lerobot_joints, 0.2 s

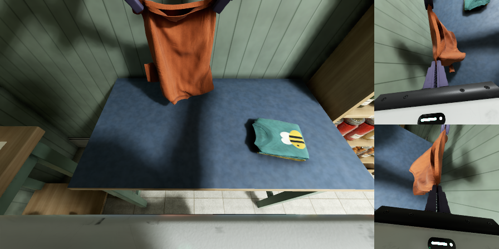R joints 117 32 -92 74 -67 71 -51, 607 -81 359, 37 47 -80, 91 -1 42, 3. L joints 118 36 -94 73 -63 73 -58, 609 127 359, 37 -47 -80, -91 0 -42, 3. Torso joints 321. Base. Head 0 54. Camera 143 0 480, 58 0 -81, 0 -100 0
{"right_j1.pos": 116.5, "right_j2.pos": 31.7, "right_j3.pos": -91.7, "right_j4.pos": 73.6, "right_j5.pos": -67.0, "right_j6.pos": 71.5, "right_j7.pos": -51.4, "right_grip.pos": 3, "left_j1.pos": 118.0, "left_j2.pos": 36.4, "left_j3.pos": -94.3, "left_j4.pos": 72.7, "left_j5.pos": -63.3, "left_j6.pos": 72.7, "left_j7.pos": -57.9, "left_grip.pos": 3, "t1.pos": 321.4, "forward.pos": 0.0, "left.pos": 0.0, "turn_left.pos": 0.0, "pan.pos": -0.1, "tilt.pos": 54.4}

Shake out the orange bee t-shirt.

{"right_j1.pos": 116.4, "right_j2.pos": 31.5, "right_j3.pos": -91.7, "right_j4.pos": 73.7, "right_j5.pos": -68.0, "right_j6.pos": 70.2, "right_j7.pos": -51.6, "right_grip.pos": 1, "left_j1.pos": 117.8, "left_j2.pos": 37.0, "left_j3.pos": -94.3, "left_j4.pos": 73.6, "left_j5.pos": -64.5, "left_j6.pos": 70.9, "left_j7.pos": -58.3, "left_grip.pos": 0, "t1.pos": 321.4, "forward.pos": 0.0, "left.pos": 0.0, "turn_left.pos": 0.0, "pan.pos": -0.1, "tilt.pos": 54.4}
